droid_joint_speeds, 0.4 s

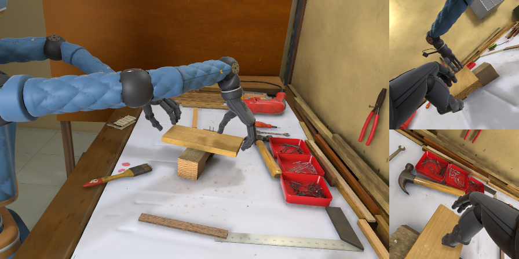R joints 114 43 -104 45 82 -83 65, 692 -507 102, -13 27 -95, 43 -85 -30, 72, tips 17 2 124, 28 91 125, 6 91 125, -17 91 121. L joints 109 -12 -111 68 15 -12 93, 586 -300 100, 25 -52 -82, -36 73 -57, 47, tips 17 -15 123, 26 -78 125, 6 -78 124, -15 -79 121. Torso joints 206. Camera -58 -1086 553, 64 64 -42, 73 -68 6

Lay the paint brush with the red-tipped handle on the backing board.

[0.32, 0.53, -0.12, 1.18, -0.26, -0.15, 0.62, 0.09, 0.000, -0.016, 0.000, 0.002, 0.015, 0.000, 0.000, 0.015, 0.000, -0.003, 0.015, 0.000, -0.05, 0.68, 0.31, 0.94, 0.23, -0.55, -0.49, 0.01, 0.000, 0.050, -0.002, 0.003, -0.045, -0.001, 0.000, -0.053, 0.001, -0.003, -0.048, 0.001, -0.001]
